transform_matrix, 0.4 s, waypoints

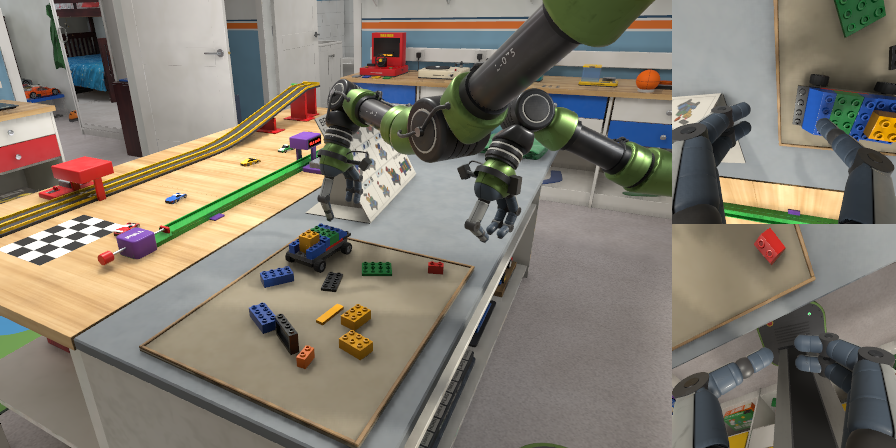R 302 1 119, 0 0 -100, -14 -99 0, 21, tips 0 -19 130, 12 18 131, -12 18 131. L 656 21 104, 1 -14 -99, -10 99 -14, 73, tips 0 45 146, 12 -44 146, -12 -44 147. Base. Camera -46 802 533, 62 -67 -41, -74 -67 -3
right matrix: 0.990 -0.141 0.000 0.302 -0.141 -0.990 -0.004 0.001 0.001 0.003 -1.000 0.119; gripper: 0.021; thumb: 0.000 -0.019 0.130; index: 0.012 0.018 0.131; middle: -0.012 0.018 0.131
left matrix: -0.995 -0.098 0.013 0.656 -0.099 0.985 -0.139 0.021 0.001 -0.139 -0.990 0.104; gripper: 0.073; thumb: 0.000 0.045 0.146; index: 0.012 -0.044 0.146; middle: -0.012 -0.044 0.147
base: 0.000 0.000 0.000

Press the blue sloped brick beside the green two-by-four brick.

right matrix: 0.990 -0.142 0.000 0.302 -0.142 -0.990 -0.004 0.001 0.001 0.004 -1.000 0.118; thumb: 0.000 -0.020 0.130; index: 0.012 0.019 0.131
left matrix: -0.995 -0.100 0.002 0.656 -0.099 0.984 -0.146 0.024 0.012 -0.145 -0.989 0.095; gripper: 0.072; index: 0.012 -0.045 0.147
